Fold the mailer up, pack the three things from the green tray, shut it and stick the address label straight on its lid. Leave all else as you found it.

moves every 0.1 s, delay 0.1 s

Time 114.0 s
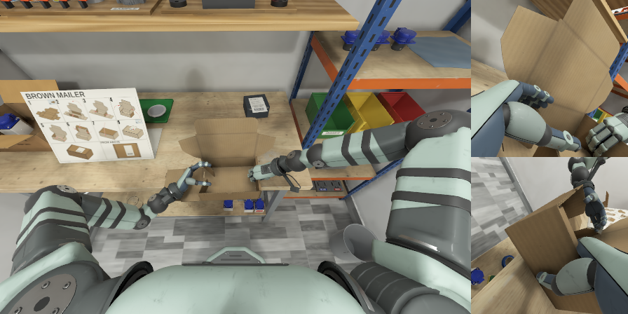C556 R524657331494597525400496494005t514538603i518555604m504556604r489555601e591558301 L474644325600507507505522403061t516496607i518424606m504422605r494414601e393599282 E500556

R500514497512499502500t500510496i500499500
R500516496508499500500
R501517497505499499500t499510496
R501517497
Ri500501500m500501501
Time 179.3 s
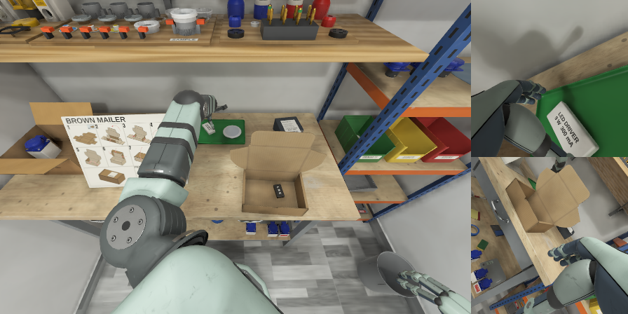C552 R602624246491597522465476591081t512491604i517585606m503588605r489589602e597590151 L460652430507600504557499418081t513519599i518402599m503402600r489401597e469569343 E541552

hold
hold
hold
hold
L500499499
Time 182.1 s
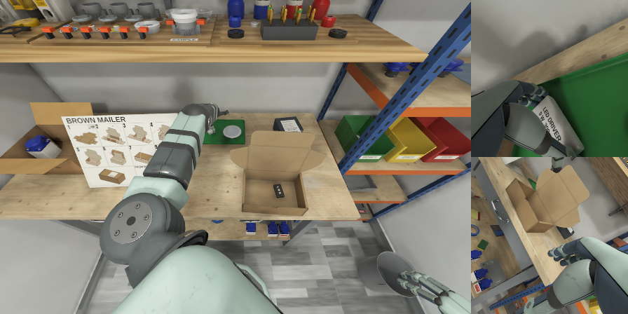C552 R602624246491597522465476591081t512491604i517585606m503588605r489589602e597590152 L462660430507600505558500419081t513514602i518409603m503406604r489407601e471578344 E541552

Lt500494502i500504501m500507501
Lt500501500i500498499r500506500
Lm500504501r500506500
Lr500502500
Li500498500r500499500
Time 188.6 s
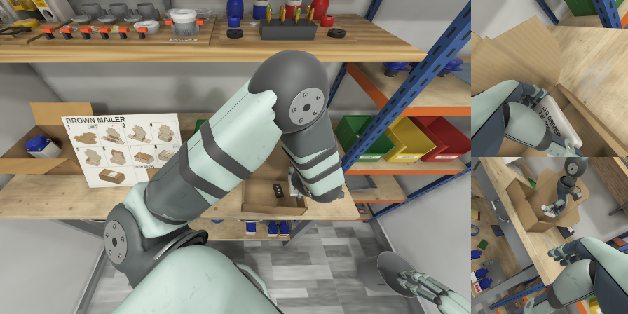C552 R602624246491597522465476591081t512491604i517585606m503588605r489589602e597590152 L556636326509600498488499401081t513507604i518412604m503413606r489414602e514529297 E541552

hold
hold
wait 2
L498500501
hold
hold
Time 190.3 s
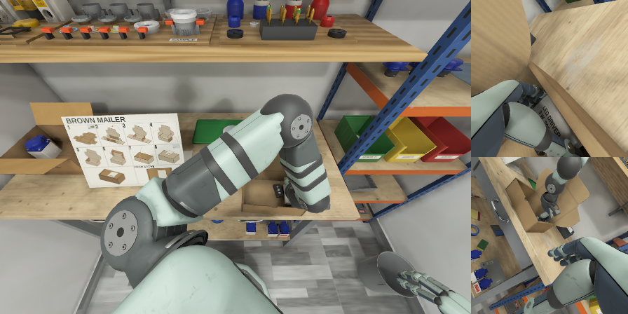C552 R602624246491597522465476591081t512491604i517585606m503588605r489589602e597590152 L556657327509600499488500401081t513507604i518412604m503413606r489414602e521549309 E541552

L498509500
L497506500
L497503500
Li498512503m501504500r501506501
hold
Lt499484503i499509503m501503500r501504501
Lt500495501i500504501m500501500r500501500
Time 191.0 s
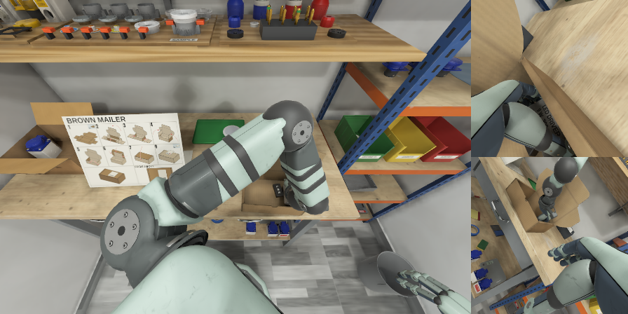C552 R602624247491597523465476590081t512491604i517585606m503588605r489589602e597590153 L557659327509600500488501401081t513508604i518412605m503413605r489414602e522552309 E541552

Lt500499500i500501500m500500501r500499500
Lt500499500i500499500m500499500
Lt500499500m500498500r500498500
Lt500500501i500499500
Lt499502500i499498499m500496499r500497500
Lt499506497i499494496m500493497r500493498
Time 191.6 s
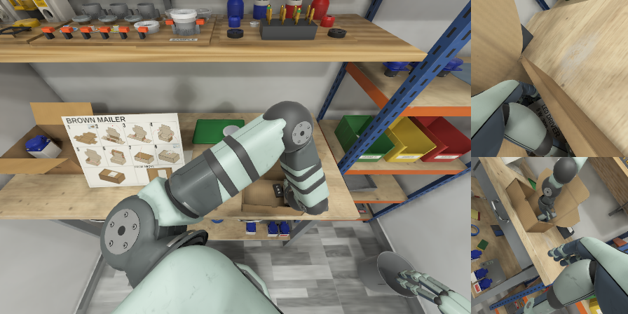C552 R602624246491597522465476591081t512491604i517585606m503588605r489589602e597590152 L556660327509600500488501401081t514510603i519410604m503411605r489412602e522552309 E541552

Lt499506497m500495498
Lt499504498i499497498r500497498
Lt500501499r500499499
Li500501501
hold
Li500501501
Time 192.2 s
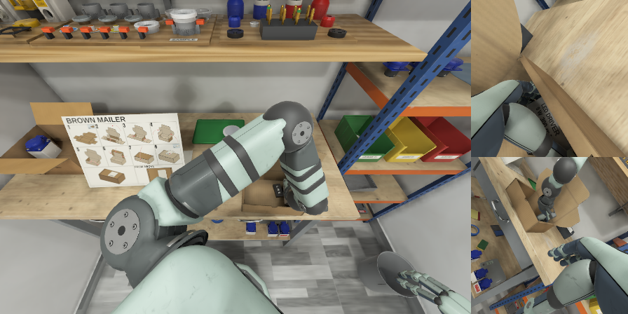C552 R602624246491597522465476591081t512491604i517585606m503588605r489589602e597590152 L556660327508600499488500401081t513515600i518405601m503406603r489405600e522552309 E541552

L499497500
L499489500
L498480500
L498468500
L498459499500501500500
L494457500500504500500
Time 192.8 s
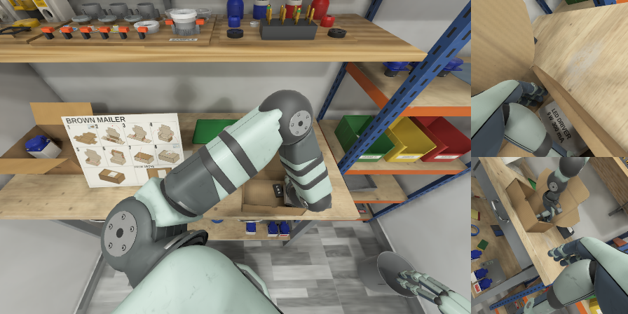C552 R602624246491597522465476591081t512491604i517585606m503588605r489589602e597590152 L556652327509600499488500401081t513515600i518406602m503406603r489405600e519545308 E541552

L489463500500509501500
L481477500501517501500
L474491501501523501500
L471498501501526501500
L471499501501527501500
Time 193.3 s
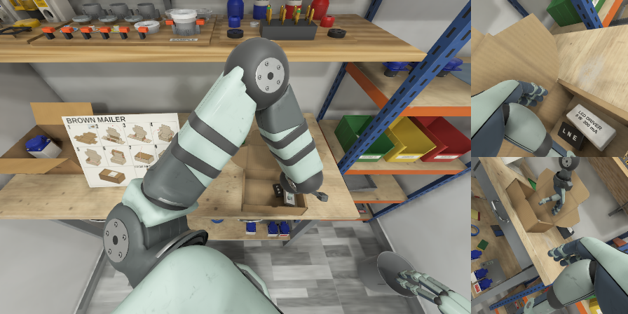C552 R602624246491597523465476590081t512491604i517585606m503588605r489589602e597590153 L549636327506600499464501407081t513515600i518406602m503406603r489405600e504529312 E541552

L471499501502528501500
L471499500502528500500e439506536
L470499500501528501500e430513535
L470499501501528502500e427517528
L471498501502528501500
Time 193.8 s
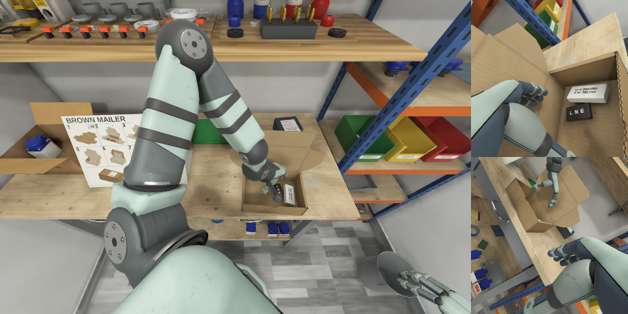C552 R602624246491597522465476590081t512491604i517585606m503588605r489589602e597590152 L533636327503600498422501437081t513515600i518406602m503406603r489405600e474530328 E541552

L471499501502528501500
L469499501502528501500
L466500502502526501500
L460501504502521500500
L455502505501516500500
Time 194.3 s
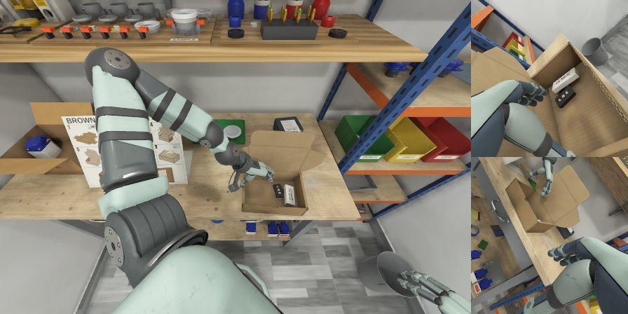C552 R602624246491597522465476591081t512491604i517585606m503588605r489589602e598590152 L516636328500600500401500484081t513515600i518406602m503406603r489405600e438541331 E541552

L456503504500513500500e467497477
L458504504500511501500e502464479
L458503506501510501500e518456483
L459502511e517467487
L457502518500497500500e512479491
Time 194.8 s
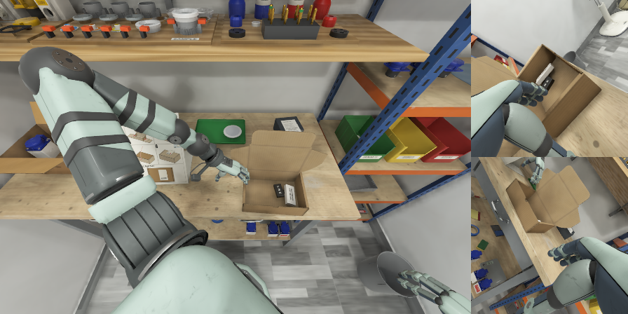C552 R603624246491597522465476591081t512491604i517585606m503588605r489589602e598589152 L493637331501600500400501509081t513515600i518406602m503406603r489405600e427535320 E541552

L460502526500488500500e512487496
L466502533500479500500e514492501
L474501537500473501500e516496506
L480500538500472501500e519498509
L488501537500472500500e523501513
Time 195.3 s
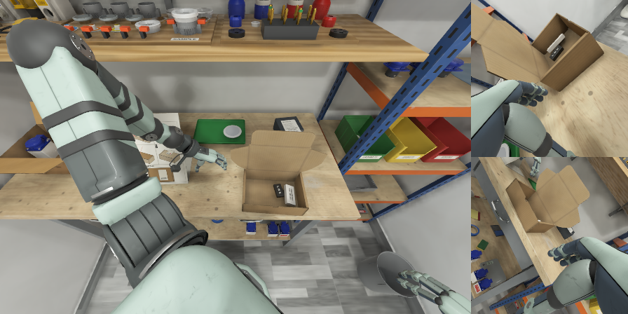C552 R603624246491597522465476591081t512491604i517585606m503588605r489589602e598589152 L474638346500600500402500482081t513515600i518406602m503406603r489405600e434527319 E541552

L496502536499472500500e526502514
L502502535499472500500e520503511
L503502535500472500500e514504508
L504503535500472500500
L505504537500473500500
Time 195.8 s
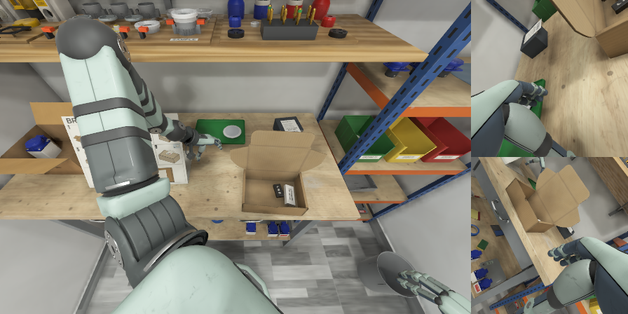C552 R602624246491597522465476591081t512491604i517585606m503588605r489589602e598590152 L471639364500600500421500438081t513515600i518406602m503406603r489405600e445528325 E541552

L508506540500473500500
L511510544500472500500
L514511547500472500500
L515511547500473500500
L518510544500475500500
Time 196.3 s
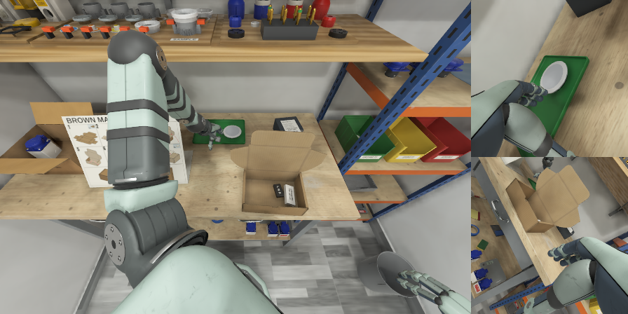C552 R602624246491597522465476591081t512491604i517585606m503588605r489589602e598590152 L476643390500600500468500405081t513515600i518406602m503406603r489405600e458535332 E541552

L522507541499479500500
L526505537499483501500
L528504535499485501500
L525503529499488500500
L517501520499492500500
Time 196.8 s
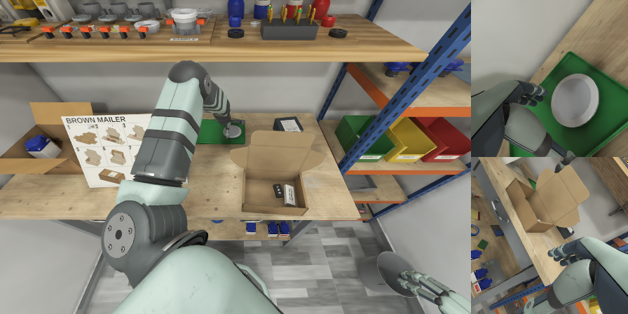C552 R602624246491597522465476591081t512491604i517585606m503588605r489589602e597590152 L490648413499600498506498400081t513515600i518406602m503406603r489405600e476550339 E541552

L509500511500496500500
hold
hold
hold
hold
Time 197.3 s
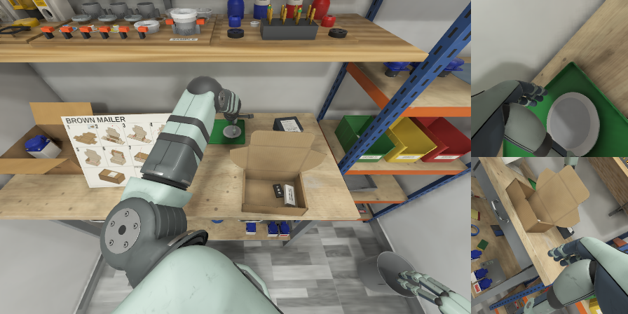C552 R602624246491597522465476591081t512491604i517585606m503588605r489589602e597590152 L495648419500600497514497401081t513515600i518406602m503406603r489405600e481557340 E541552

L499499500
Lt501498501i500505502m500495499r500508502
Lt501494503i501508503m500491497
Li502509503m500492497r498509502
Lt500497502i503509503m500494498r496509502
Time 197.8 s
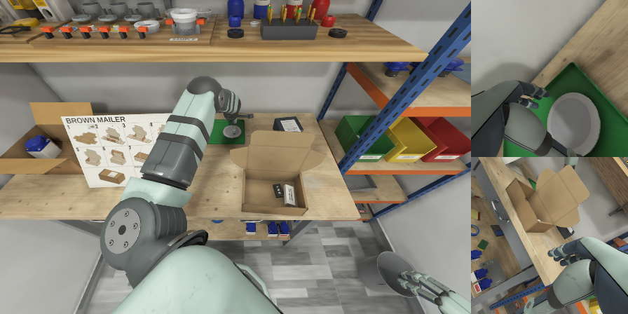C552 R602624246491597522465476591081t512491604i517585606m503588605r489589602e597590152 L495648419500600497514497401081t514512602i518412604m503399601r489412601e481557340 E541552

Lt499501500i503509502m500496499r497509501
Lt499503499i503509501r498509501
Li501509501m501497499r500509501
Lt500502499i500509500r501509500
Li499509500m500497499r501508500
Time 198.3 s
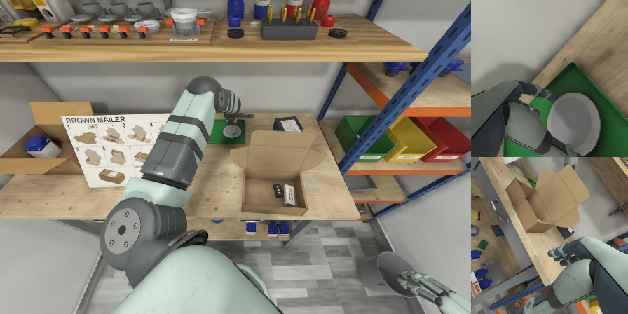C552 R602624246491597522465476591081t512491604i517585606m503588605r489589602e597590152 L495648419500600497514497401081t513513602i522426607m503393600r486426603e481557340 E541552

Li499509500r501508499
Li499509500m500498500r501508499
Li499509499m500498500r501508499
Li499509499m500498500r501508498
Li499508498m500497499r501508498
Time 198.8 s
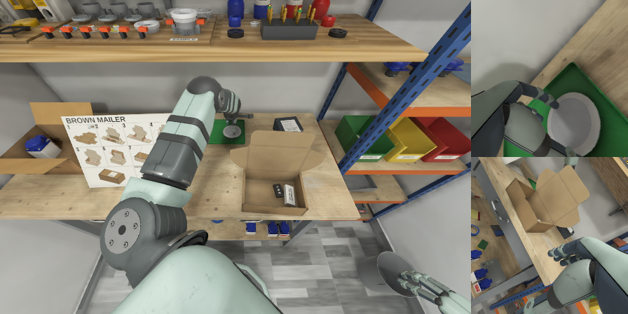C552 R602624246491597522465476591081t512491604i517585606m503588605r489589602e597590152 L495648419500600497514497401081t513514602i520441606m503390599r488439602e481557340 E541552

Li499508498m500497499r501508498
Li499508498m500497499r501508497
L499499498i499508497m500498499r501507497
Li499508497r501507497
Li499508497r501507496
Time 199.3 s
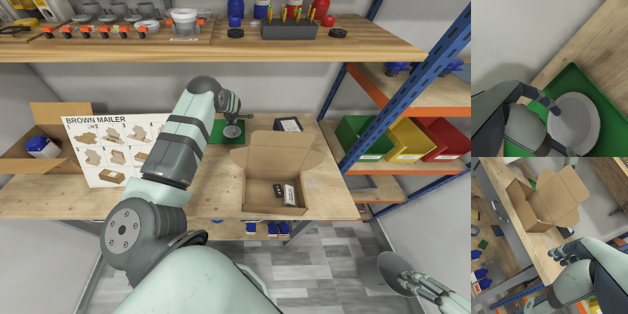C552 R602624246491597522465476591081t512491604i517585606m503588605r489589602e597590152 L495648419500600497514497401081t513514602i519454603m503386597r489452598e481557340 E541552

Li499507497r501507496
Li499506498r501505498
Li499507496r501506496
Lt500499501i499507496r501506496
Lr501506495
